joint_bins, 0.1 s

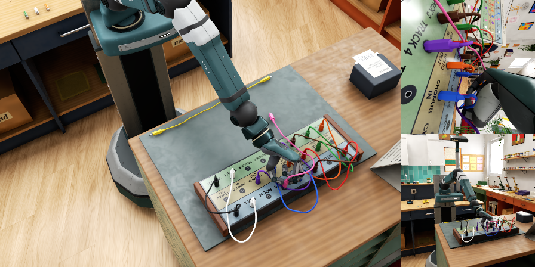R joints -19 60 79 -21 -53, 786 230 88, 65 -28 -70, 51 85 13, 1, tips 13 35 106, 18 57 109, 7 45 63. Torso joints 706. Base. Camera 1245 -135 1147, -56 16 -81, 38 92 -7

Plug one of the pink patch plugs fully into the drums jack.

128 128 129 127 128 0 128 128 128 128 128 128 128 128 128 128 128 128 128
